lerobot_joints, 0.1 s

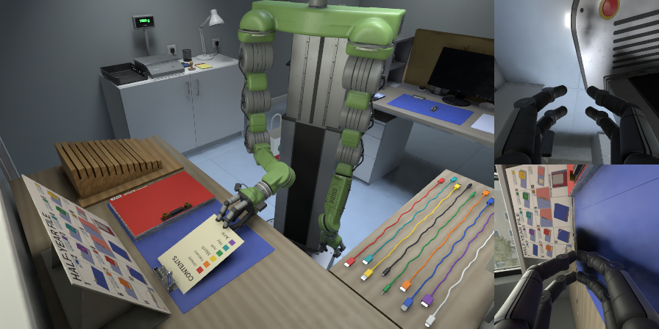R joints -44 5 -4 103 -44 -82 -89, 566 -27 919, 91 -32 -27, -26 8 -96, 0, tips 18 -5 145, 18 5 145, -18 5 145, -18 -5 145. L joints 2 -14 -10 54 156 58 -115, 42 226 438, -33 11 -94, -26 -97 -2, 29, tips 18 23 146, 18 -22 147, -18 -22 147, -18 22 147. Torso joints 701. Base. Camera 1113 376 1576, -72 -42 -55, -51 86 1
{"right_j1.pos": -44.2, "right_j2.pos": 5.0, "right_j3.pos": -4.2, "right_j4.pos": 102.6, "right_j5.pos": -43.7, "right_j6.pos": -81.8, "right_j7.pos": -88.8, "right_grip.pos": 0, "right_thumb_x.pos": 18.3, "right_thumb_y.pos": -5.0, "right_thumb_z.pos": 144.9, "right_index_x.pos": 18.4, "right_index_y.pos": 4.8, "right_index_z.pos": 145.4, "right_middle_x.pos": -18.4, "right_middle_y.pos": 4.6, "right_middle_z.pos": 145.0, "right_ring_x.pos": -18.4, "right_ring_y.pos": -5.3, "right_ring_z.pos": 145.2, "left_j1.pos": 1.8, "left_j2.pos": -14.1, "left_j3.pos": -10.0, "left_j4.pos": 54.3, "left_j5.pos": 155.7, "left_j6.pos": 58.3, "left_j7.pos": -115.2, "left_grip.pos": 23, "left_thumb_x.pos": 18.4, "left_thumb_y.pos": 22.8, "left_thumb_z.pos": 146.4, "left_index_x.pos": 18.4, "left_index_y.pos": -22.4, "left_index_z.pos": 146.7, "left_middle_x.pos": -18.4, "left_middle_y.pos": -22.4, "left_middle_z.pos": 146.7, "left_ring_x.pos": -18.4, "left_ring_y.pos": 22.4, "left_ring_z.pos": 146.7, "t1.pos": 701.0, "forward.pos": 0.0, "left.pos": 0.0, "turn_left.pos": 0.0}

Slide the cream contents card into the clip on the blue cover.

{"right_j1.pos": -43.0, "right_j2.pos": 5.2, "right_j3.pos": -4.6, "right_j4.pos": 101.7, "right_j5.pos": -44.8, "right_j6.pos": -79.4, "right_j7.pos": -89.0, "right_grip.pos": 0, "right_thumb_x.pos": 18.4, "right_thumb_y.pos": 19.2, "right_thumb_z.pos": 129.4, "right_index_x.pos": 18.4, "right_index_y.pos": -31.8, "right_index_z.pos": 118.6, "right_middle_x.pos": -18.4, "right_middle_y.pos": -30.7, "right_middle_z.pos": 119.3, "right_ring_x.pos": -18.4, "right_ring_y.pos": 29.9, "right_ring_z.pos": 120.3, "left_j1.pos": 1.7, "left_j2.pos": -14.1, "left_j3.pos": -10.0, "left_j4.pos": 54.3, "left_j5.pos": 155.7, "left_j6.pos": 58.3, "left_j7.pos": -115.2, "left_grip.pos": 23, "left_thumb_x.pos": 18.4, "left_thumb_y.pos": 22.5, "left_thumb_z.pos": 147.0, "left_index_x.pos": 18.4, "left_index_y.pos": -23.3, "left_index_z.pos": 147.1, "left_middle_x.pos": -18.4, "left_middle_y.pos": -23.3, "left_middle_z.pos": 147.1, "left_ring_x.pos": -18.4, "left_ring_y.pos": 23.3, "left_ring_z.pos": 147.1, "t1.pos": 701.0, "forward.pos": 0.0, "left.pos": 0.0, "turn_left.pos": 0.0}
